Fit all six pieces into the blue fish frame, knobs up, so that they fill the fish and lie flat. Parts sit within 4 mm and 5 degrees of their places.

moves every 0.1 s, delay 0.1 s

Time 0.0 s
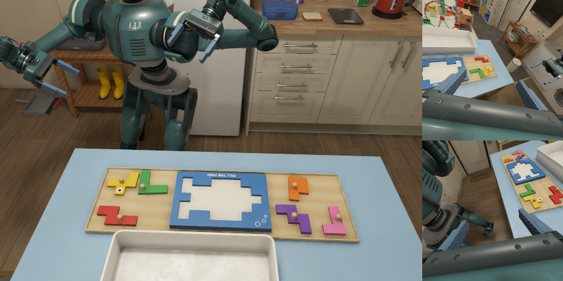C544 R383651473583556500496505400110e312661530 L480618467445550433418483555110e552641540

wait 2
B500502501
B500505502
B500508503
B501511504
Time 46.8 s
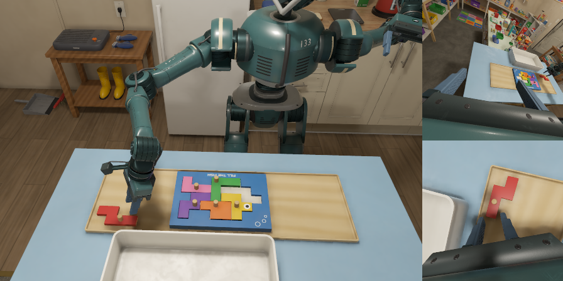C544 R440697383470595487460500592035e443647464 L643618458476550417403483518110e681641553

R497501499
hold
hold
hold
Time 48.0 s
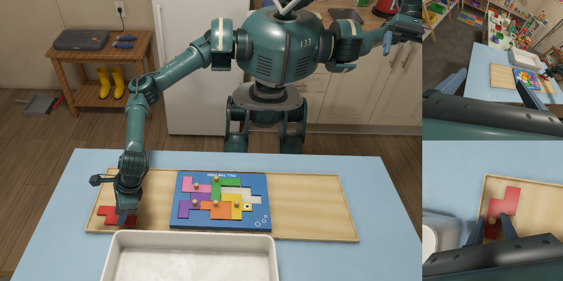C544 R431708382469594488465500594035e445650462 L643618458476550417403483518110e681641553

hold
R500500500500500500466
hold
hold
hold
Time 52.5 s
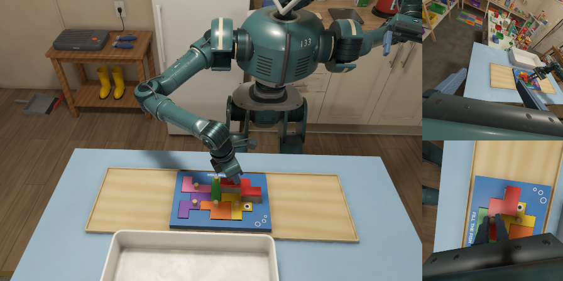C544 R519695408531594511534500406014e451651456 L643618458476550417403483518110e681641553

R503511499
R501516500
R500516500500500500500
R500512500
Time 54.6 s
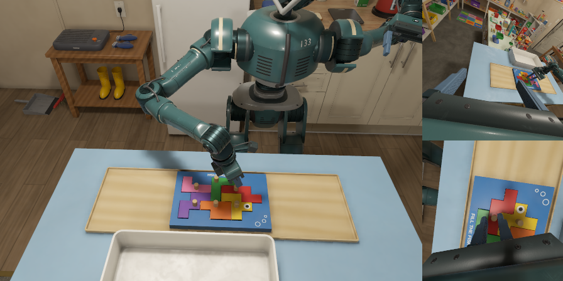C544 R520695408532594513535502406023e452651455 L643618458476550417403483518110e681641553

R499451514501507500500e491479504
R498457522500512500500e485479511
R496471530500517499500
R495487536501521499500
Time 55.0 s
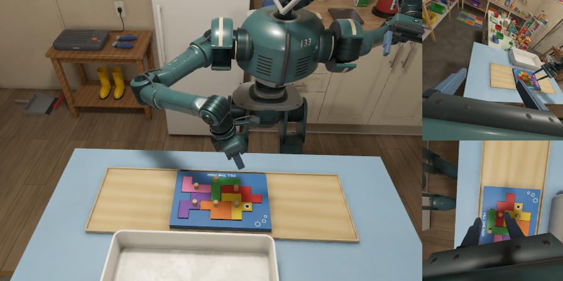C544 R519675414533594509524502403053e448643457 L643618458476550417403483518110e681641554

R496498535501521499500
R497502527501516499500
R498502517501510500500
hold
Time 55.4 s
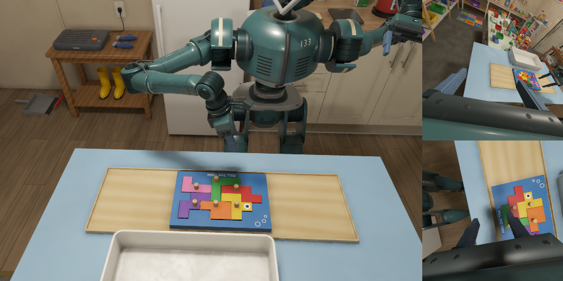C544 R517672427535594500496502400061e439641468 L643618458476550417403483518110e681641553

hold
hold
hold
hold
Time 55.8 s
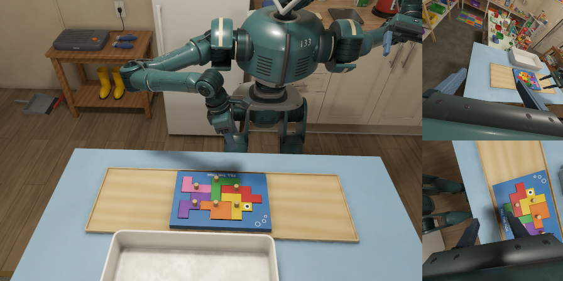C544 R517672429534594499492502400061e438641469 L643618458476550417403483518110e681641553

hold
hold
hold
hold
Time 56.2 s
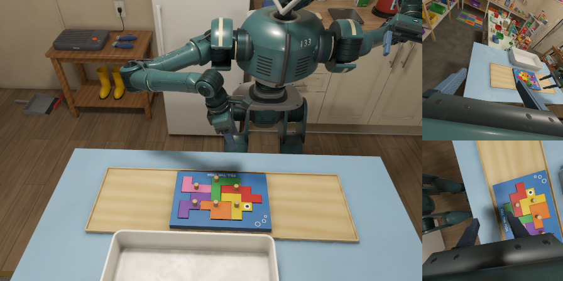C544 R517672429534594499492502400061e438641469 L643618458476550417403483518110e681641553

hold
hold
hold
hold
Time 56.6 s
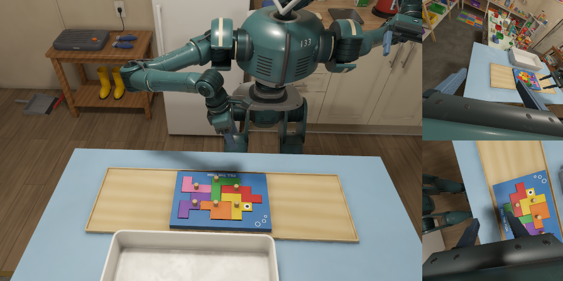C544 R517672429534594499492502400061e438641469 L643618458476550417403483518110e681641553

done
